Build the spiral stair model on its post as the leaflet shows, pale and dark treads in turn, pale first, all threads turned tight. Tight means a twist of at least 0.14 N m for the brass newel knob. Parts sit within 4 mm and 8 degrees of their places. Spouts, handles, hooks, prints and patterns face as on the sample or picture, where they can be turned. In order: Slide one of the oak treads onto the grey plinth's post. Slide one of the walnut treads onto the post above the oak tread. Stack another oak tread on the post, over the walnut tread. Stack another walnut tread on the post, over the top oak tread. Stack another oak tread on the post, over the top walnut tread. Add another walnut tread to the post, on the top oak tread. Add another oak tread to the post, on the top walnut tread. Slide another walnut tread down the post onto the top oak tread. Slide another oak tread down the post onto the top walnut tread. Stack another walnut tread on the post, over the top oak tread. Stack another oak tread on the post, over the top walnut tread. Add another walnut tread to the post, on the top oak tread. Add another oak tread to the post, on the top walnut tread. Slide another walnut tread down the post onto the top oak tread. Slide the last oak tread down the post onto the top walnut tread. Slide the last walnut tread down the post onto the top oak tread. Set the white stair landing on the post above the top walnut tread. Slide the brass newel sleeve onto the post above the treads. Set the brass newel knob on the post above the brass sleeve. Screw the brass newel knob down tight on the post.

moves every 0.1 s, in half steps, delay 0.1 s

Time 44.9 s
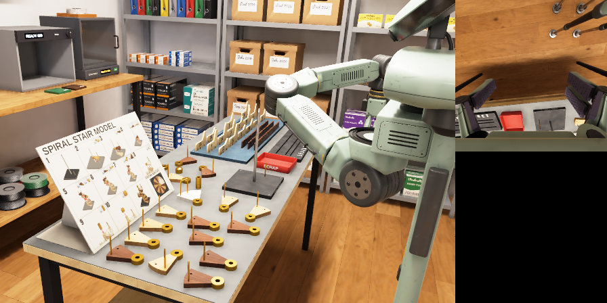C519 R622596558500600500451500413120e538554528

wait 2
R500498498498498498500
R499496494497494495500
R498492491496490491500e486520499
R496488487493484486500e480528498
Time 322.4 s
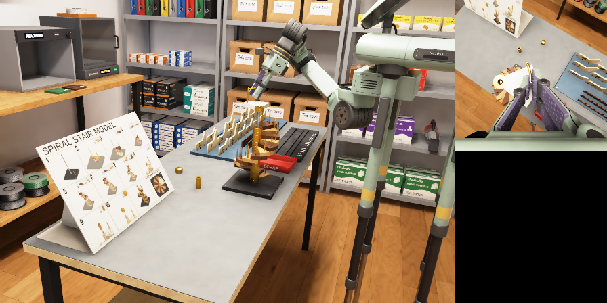C519 R526567595451587490481500598003e580546682

hold
R500502500
R500506498
R500508498
R500510500
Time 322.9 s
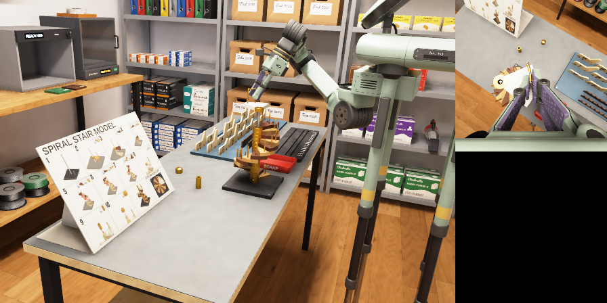C519 R526568595451586490481500598003e580547682

R500510500
R500510500
hold
hold
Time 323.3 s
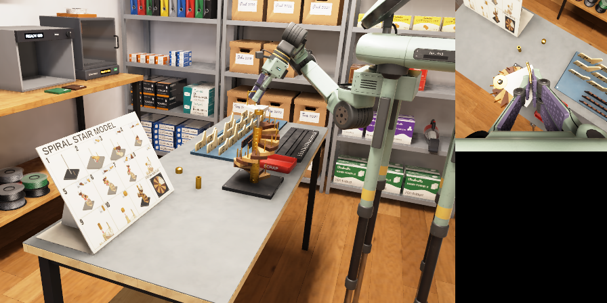C519 R526570595451587490481500598003e580548682

hold
R500510500
R500522500
R500534500
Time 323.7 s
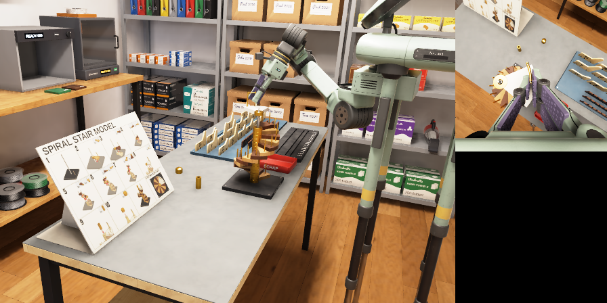C519 R526572595451587490481500598003e580548683

R500538500498502500500
R502536500
R502528500
R500520500
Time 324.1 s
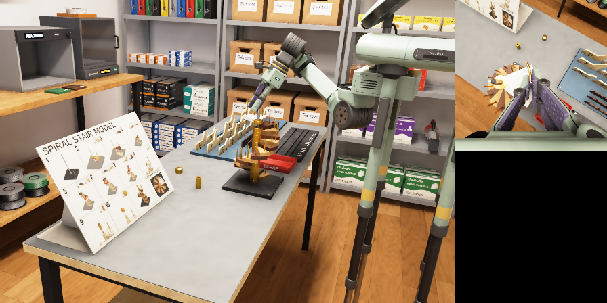C519 R526579595451586490482501598003e581551684

R500514500500498500510
R500506498500498500506
R500500500500500500500
hold
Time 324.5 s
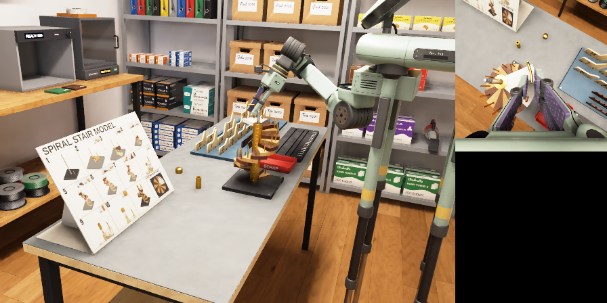C519 R526582595451587490482501598012e580552685

R500500500
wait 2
R506490501e498502500
R514476503500500500524
R522462504
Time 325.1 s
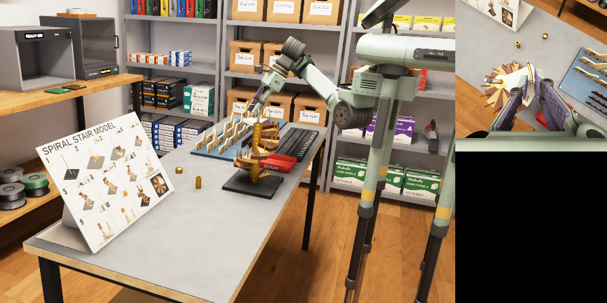C519 R527580595451586490482501598012e581552685

R525450505500498500500
R510450502500490500500
R486460497500482498500
R461472490500474498500
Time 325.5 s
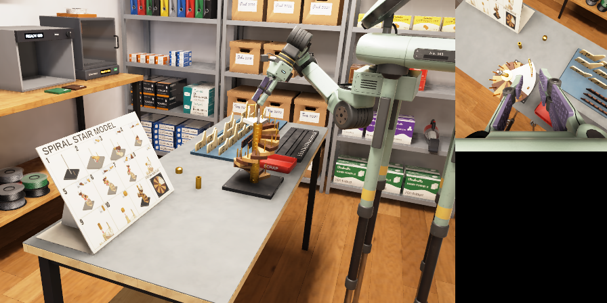C519 R530570595451586487477501597036e581550684

R447482481500466500500
R440498476500464502500
R438512471502464502500
R441526468502464500500e448546484
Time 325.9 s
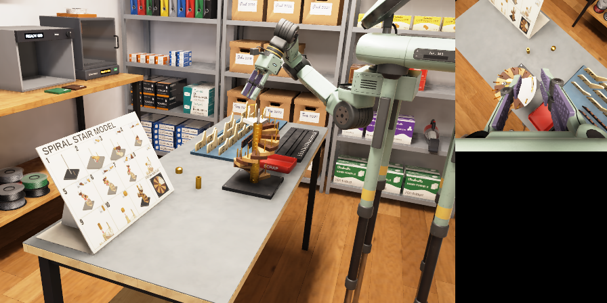C519 R519568591456587476454501589036e572556681

R443536466500466502500
R443548466500466502500
R445556467500464502500
R447566467500464500500
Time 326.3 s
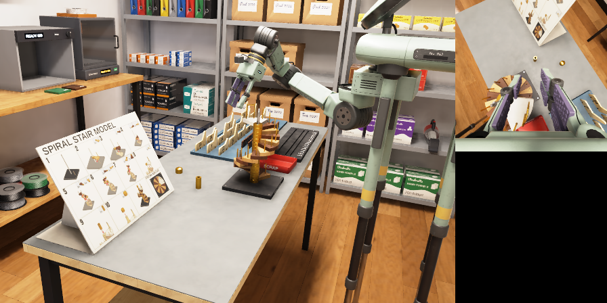C519 R506576584464587466432500573036e561567677

R449572469500466500500
R451576472500464502500
R452580476500464502500
R454582483500466502500
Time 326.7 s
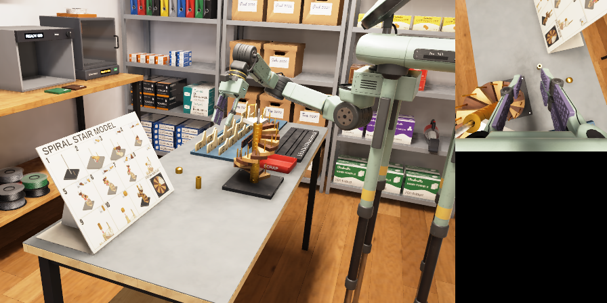C519 R495592578475587457414501551036e554580672

R457582489500466502500
R456582493500464500500
R458578498500464500500
R463574501500464502500e481548472
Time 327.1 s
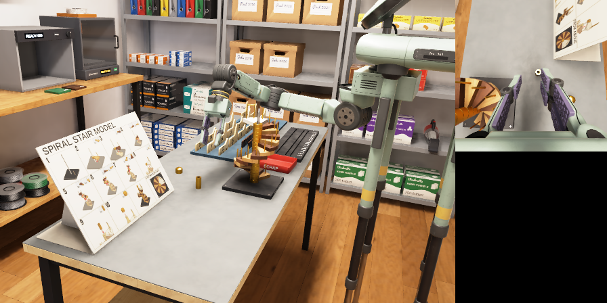C519 R485610575487587452404501527036e549591667

R469566504500468502500e483542472
R475554505500472502500
R483542503502478502500
R492530500502486502500
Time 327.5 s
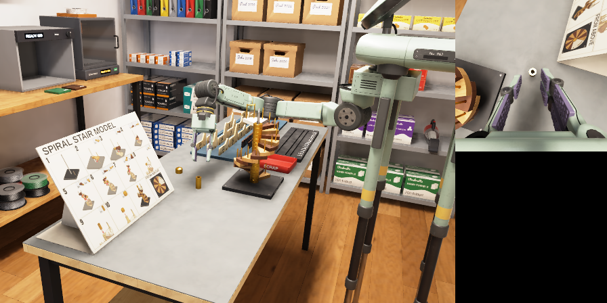C519 R479623576498586449400500504036e546598662

R496518497500492500500
R498508498500496500500
hold
hold
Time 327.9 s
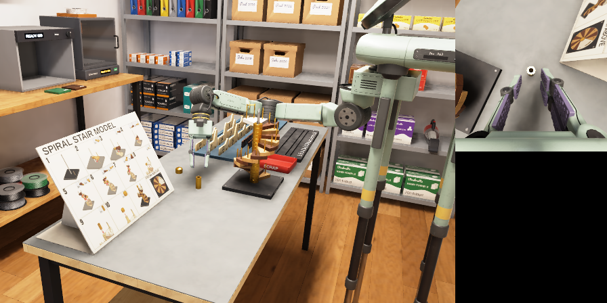C519 R478627576501586450400500498036e546599661

hold
Re501488504
Re502464511
Re505452515
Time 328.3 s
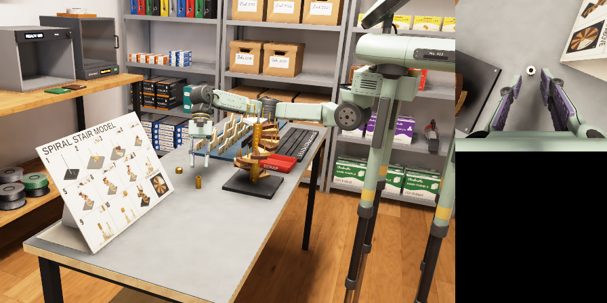C519 R478627576501587450400500498036e546596662

Re501446515
Re504450511
hold
hold
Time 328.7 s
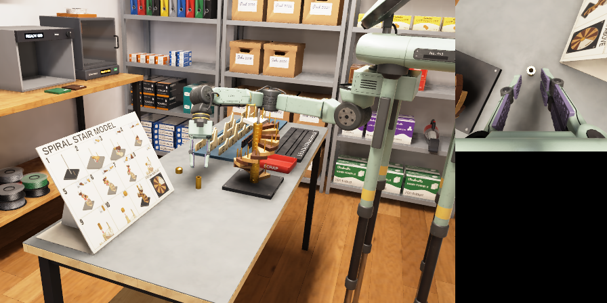C519 R478627576501587450400500498036e547586664

hold
hold
R501510494
R500522488
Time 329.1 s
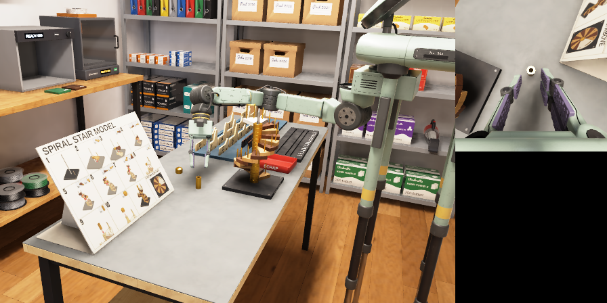C519 R478627576501586450400500498036e547587664

R500538480
R499546473
R501544476
R500534480
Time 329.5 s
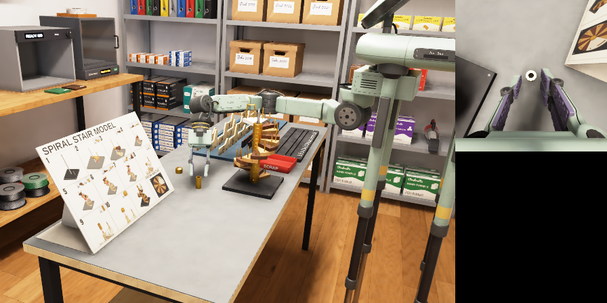C519 R478637570501587450400500498036e545591661

R501524486
R500516492
hold
hold
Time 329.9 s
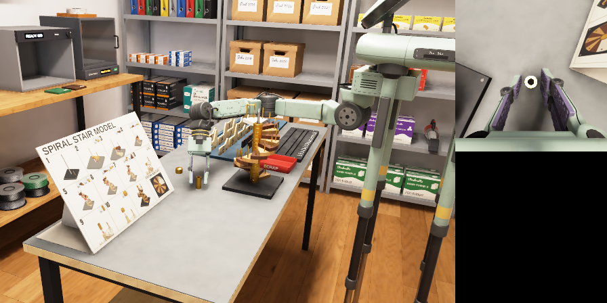C519 R478640568501587450400500498036e544593660

R500500500500500500464
hold
hold
hold
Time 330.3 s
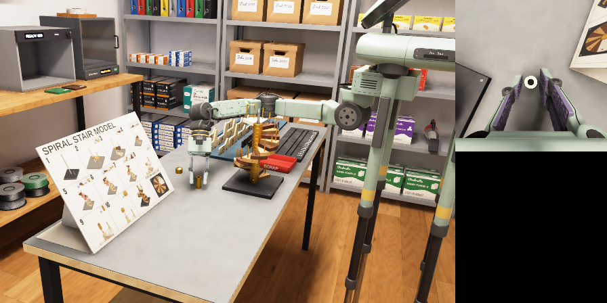C519 R478640568501587450400500498025e544593660

hold
hold
hold
hold
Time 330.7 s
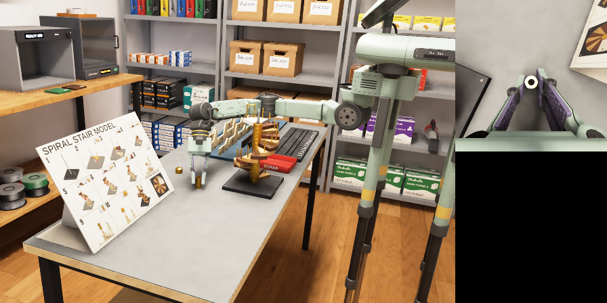C519 R478640568501587450400500498019e544593660

R500488500
R502474500
R512456500
R525442499
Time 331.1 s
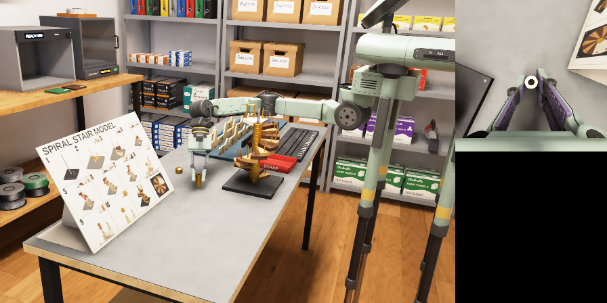C519 R479635568501587450400500498019e545590660

R537428497
R547416497
R552412496
R553414498
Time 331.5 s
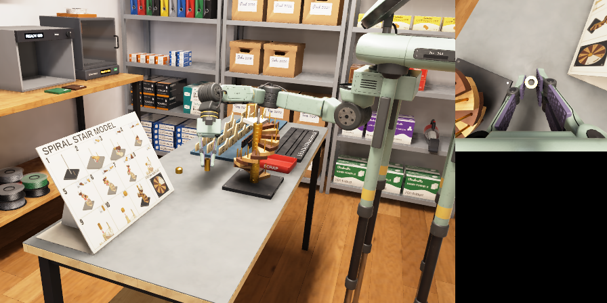C519 R489618568500587450400499499019e548581665

R554414496
R552412496
R552412496
R554412496
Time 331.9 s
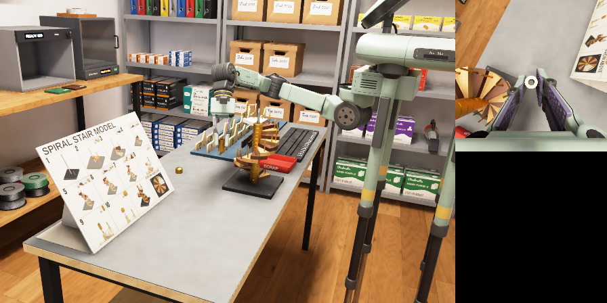C519 R500599567500587450400499498019e551571667

R555414499
R555416499
R555416501
R556416503e525450505
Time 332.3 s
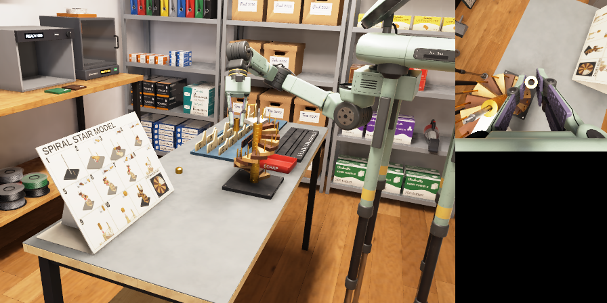C519 R512581567500587450400499499019e555562669

R558422507
R558430514
R551446518
R539462520
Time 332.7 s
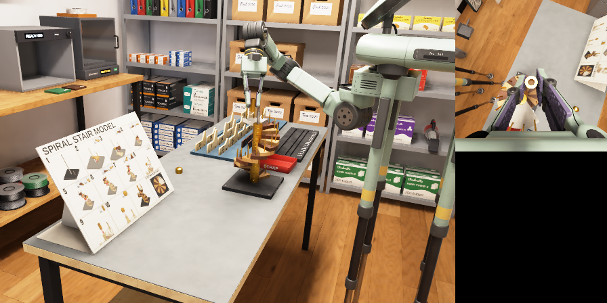C519 R525566569500587450400499499019e562553671

R527480518
R518492514
R507496507
hold
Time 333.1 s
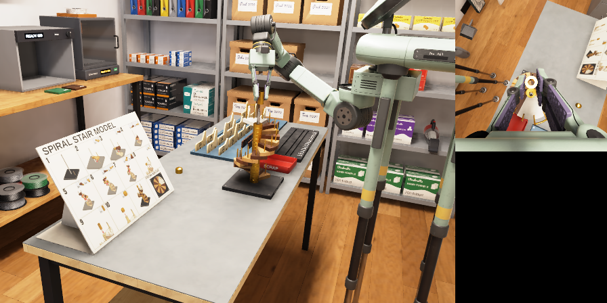C519 R529563572501587450400500498019e564553673

R500500500
hold
hold
hold
R498506510
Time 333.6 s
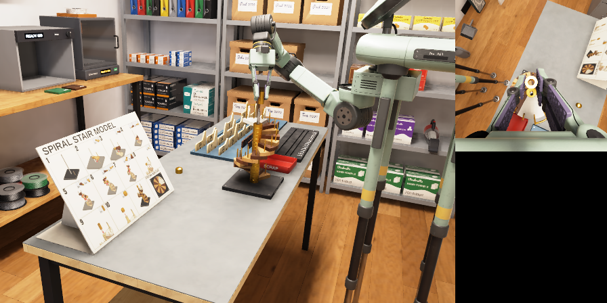C519 R529563572501587450400500498019e564553674

R498510520
R498516528
R498522530
R498524522
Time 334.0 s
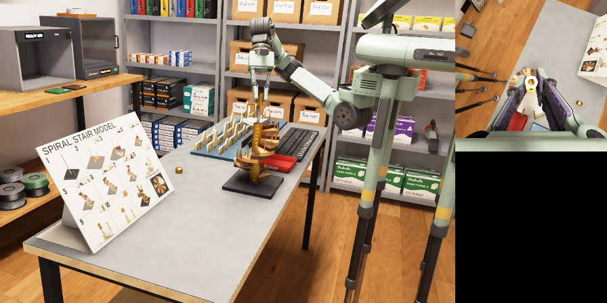C519 R528566577501586450400500498019e567557677

R500524510
R500522502
R500518500
R500516500
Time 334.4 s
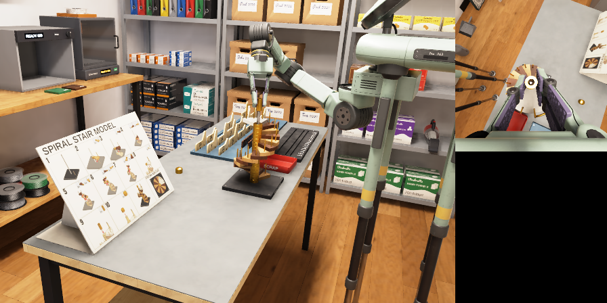C519 R528571579501587450400500498019e567560679

R500512500
R500506500
R500502500
hold
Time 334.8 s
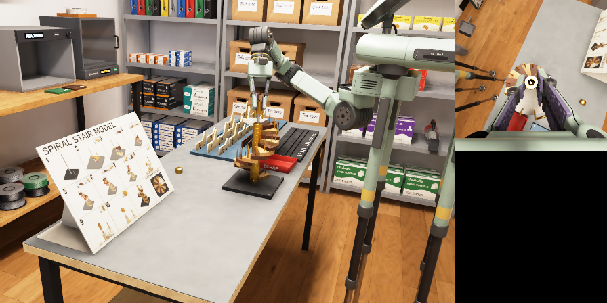C519 R528573579501587450400500498019e567561680

hold
R500512500
R500526500
R500536502
R500536500
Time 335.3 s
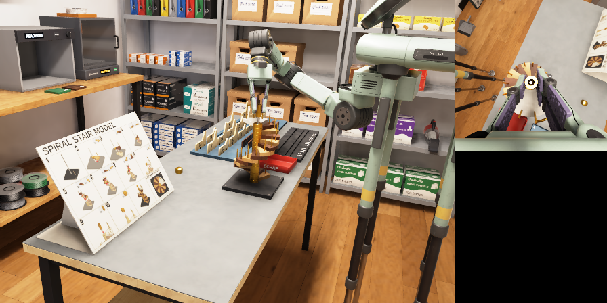C519 R528578579501587450400500498019e568563681

R500526500
R500518500500500500511
hold
hold
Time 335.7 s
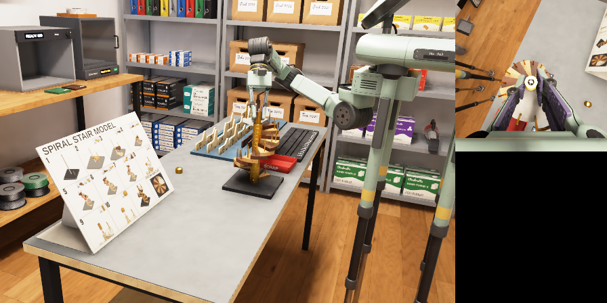C519 R528582579501586450400500498024e568566682

hold
hold
hold
R500488508
R499476514500500500514
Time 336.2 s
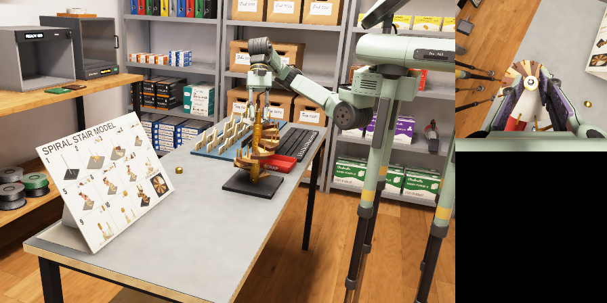C519 R528582579501586450400500498030e568565682

R498460522502500500500
R492448529
R470446527508498502500
R443454521514494501500
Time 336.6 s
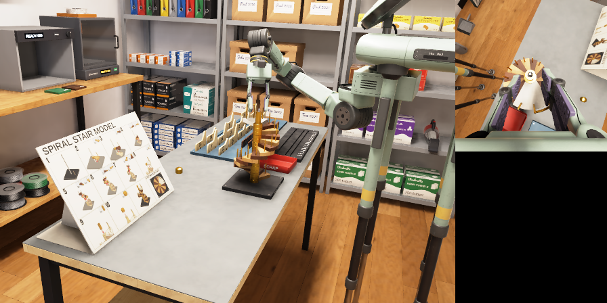C519 R527572584501587451400500498044e569560681

R415476518520494500500
R402502519520494500500
R400528521520494502500
R405550518520496504500
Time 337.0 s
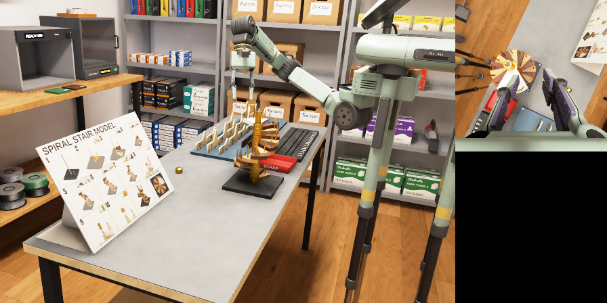C519 R509569589503593463400501493044e559554669

R409566517520498504500
R417576516518500504500
R423584517518502504500
R425586516516502503500
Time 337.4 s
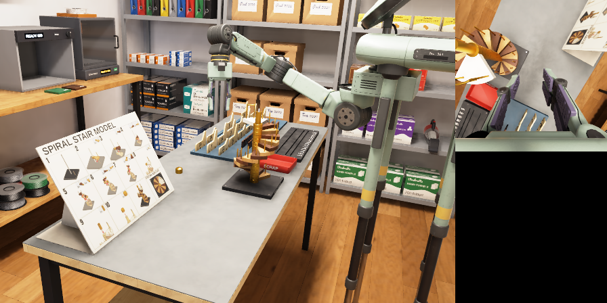C519 R490583593502597476400500492044e551557662

R430586515516502503500
R430590515516502503500
R432592515514504503500
R434592515514504503500
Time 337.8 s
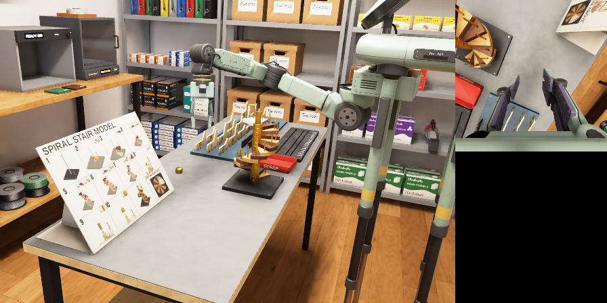C519 R475601596502599486400501493044e545564654

R436588516516504503500
R438584516516504503500
R448576514512504502500
R461564511510504502500
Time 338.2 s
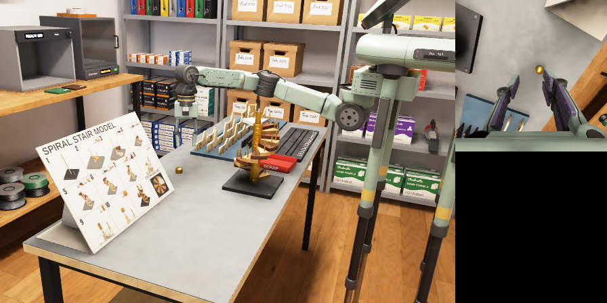C519 R463617599501600495400501496044e540569647

R478546506
R489530502
R496514499
hold
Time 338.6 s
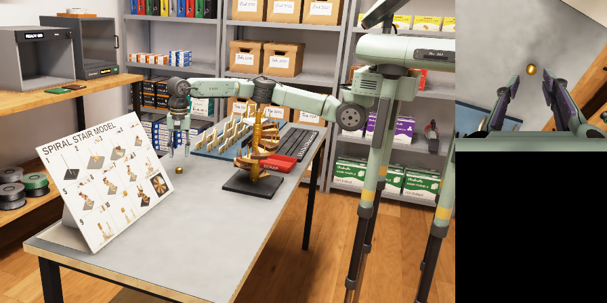C519 R457628601501600500400501498044e537574643

hold
hold
R500512500
R502528500
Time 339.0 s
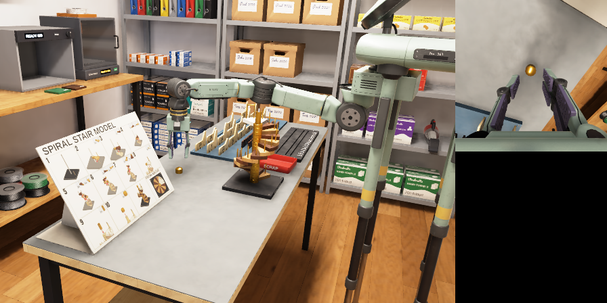C519 R457628601500600500400500498044e537574643

R502546500
R500554500
R500552500
R500540500
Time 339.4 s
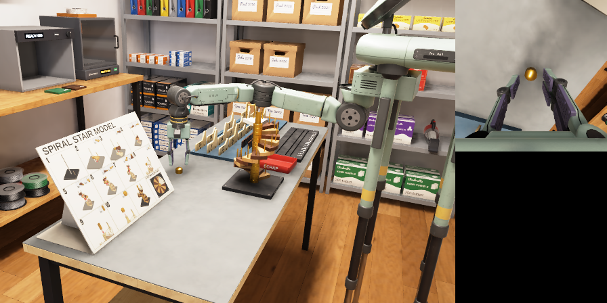C519 R458638601500600500400500498044e537579644

R500526500
R500518500
R500508500
hold
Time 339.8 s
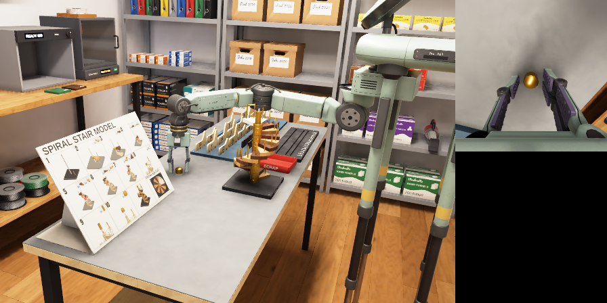C519 R458644601500600500400500498044e537581645

R500500500
R500500500500502500460
R500500500500500500460
R500500500500500500460
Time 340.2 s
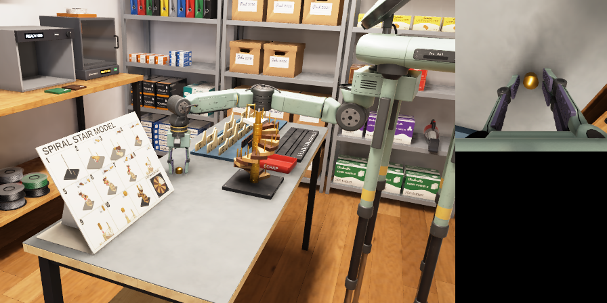C519 R458644601500600500400500498038e537581645

R500500500500500500462
hold
hold
hold
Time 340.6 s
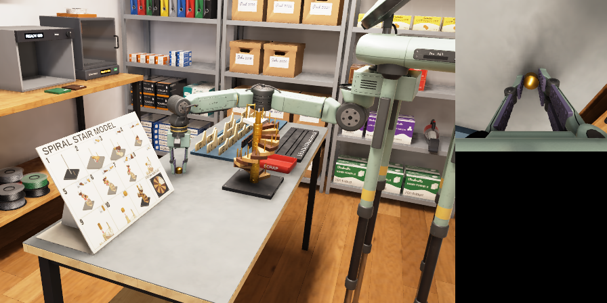C519 R458644601500600500400500498026e537581645

hold
R500488500
R502472498
R511448496502492500500
R526432493502482502500
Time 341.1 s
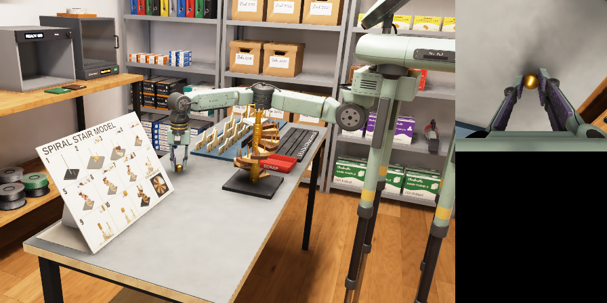C519 R458640601500600500400500498026e537580645

R545422487502474502500
R559418481500468500500
R566416476500466500500
R568418475500466500500
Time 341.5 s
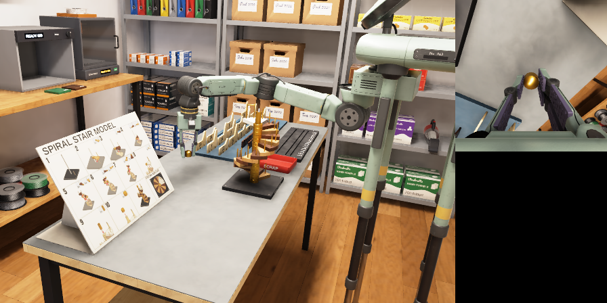C519 R470621597498600501403498474026e542568652

R571420473502466500500
R571422473502466500500
R569420471500464500500
R569418473500464500500
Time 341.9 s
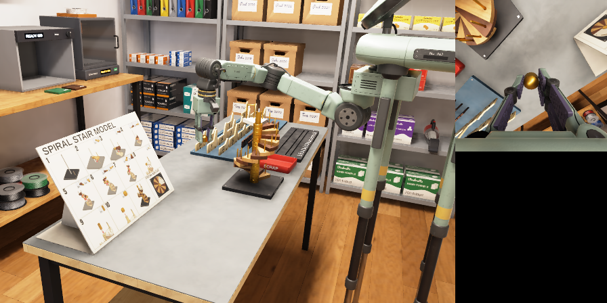C519 R485604591496600501413497450026e547559656

R568418475500464502500
R570420475500464502500
R572420478500466502500
R575422480500468502500
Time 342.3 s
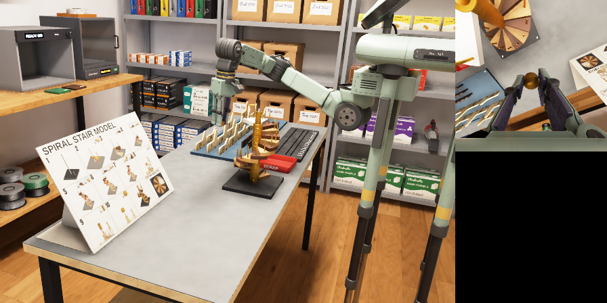C519 R498588586493600500427495431026e551553658

R578426487500470502500
R577432491500472502500
R569450491498476502500
R559464491498480502500
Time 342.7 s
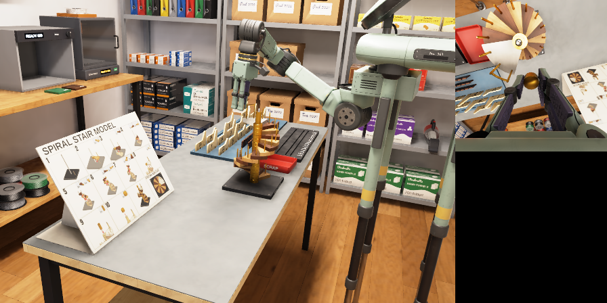C519 R516572583490599497446492416026e557546661

R542480492500488500500
R528490493500492500500
hold
R502498498
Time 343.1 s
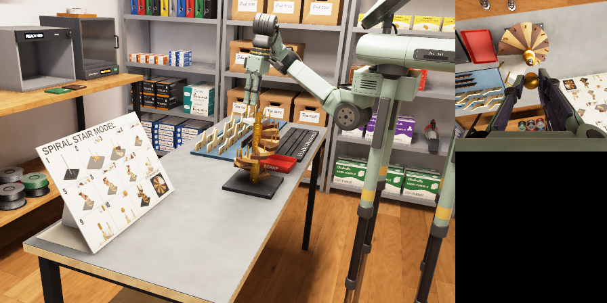C519 R523569582490599496452492413026e558545661

hold
hold
hold
R507500497501500496500
R514502491504500493500
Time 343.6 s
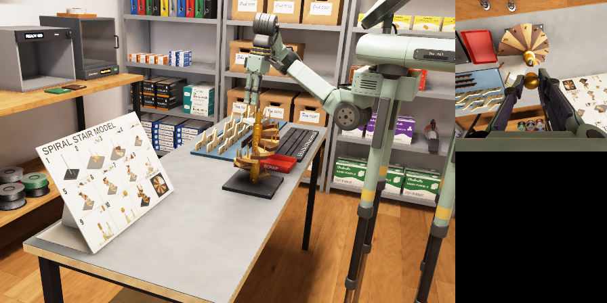C519 R523569582490599496452492413026e558545661

R523504486504500489500
R528506483505500487500
R519510487504500489500
R507516495
